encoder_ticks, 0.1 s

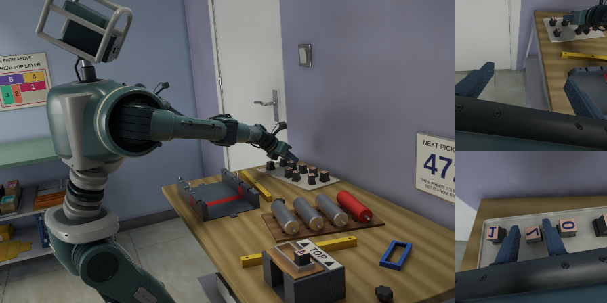R joints 73 -5 -93 29 -142 40 62, 751 -40 853, 77 -2 -64, -1 -100 1, 36. L joints 34 88 -33 124 -96 42 7, 473 303 1027, 66 -39 -64, -50 -86 0, 110. Torso joints 386. Base. Camera -352 -1215 1353, 54 80 -27, 81 -58 -10
2879,1997,986,2379,433,2502,2754,36,2435,3045,1672,3454,951,2524,2127,110,386,0,0,2048

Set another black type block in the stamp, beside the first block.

2868,1982,985,2347,432,2483,2749,36,2435,3045,1672,3455,950,2524,2127,110,386,0,0,2048
